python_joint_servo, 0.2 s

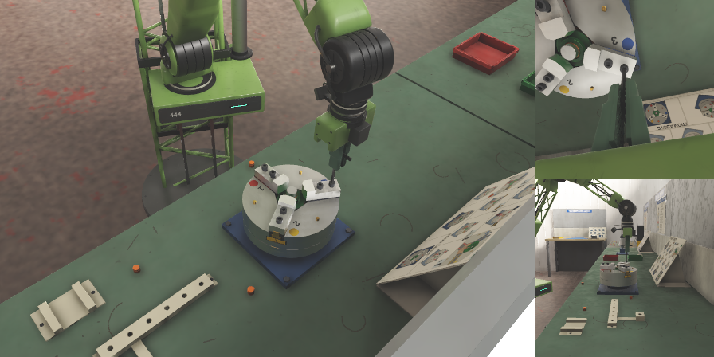R joints -16 26 97 0 57 168, 789 210 189, 0 0 -100, -47 88 0, 5. Torso joints 567. Base. Camera 1393 -103 838, -67 19 -72, 25 97 2
arm.servo_j([-0.281, 0.462, 1.690, -0.001, 0.991, 2.937])
arm.gripper.move(0.005)
torso.move(0.567)
base.move(0.000, 0.000, 0.000)

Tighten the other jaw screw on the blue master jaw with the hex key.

arm.servo_j([-0.281, 0.457, 1.683, -0.002, 0.999, 2.898])
arm.gripper.move(0.000)
